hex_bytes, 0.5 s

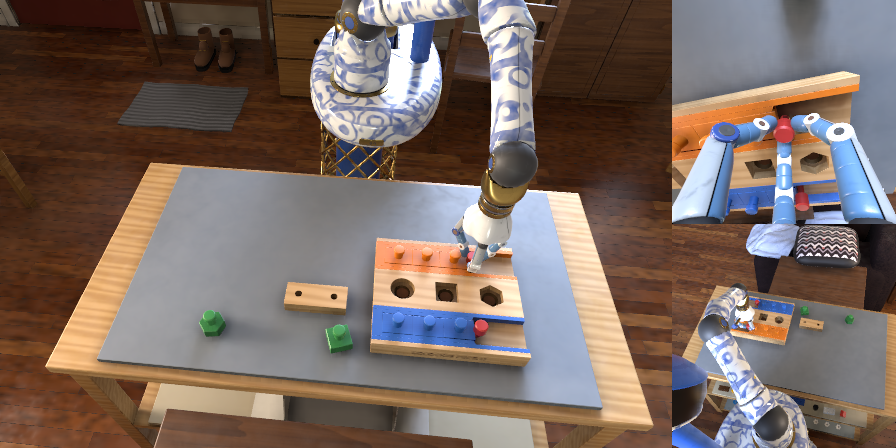R 280 774 583, -3 100 1, 68 3 -73, 19, tips 0 -17 146, 15 9 146, -15 9 146. Base. Camera 843, 0 76 65, 100 -1 0

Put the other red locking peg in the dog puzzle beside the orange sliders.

8018017EB800800800C8E80079180686982C8077A482D807800800800
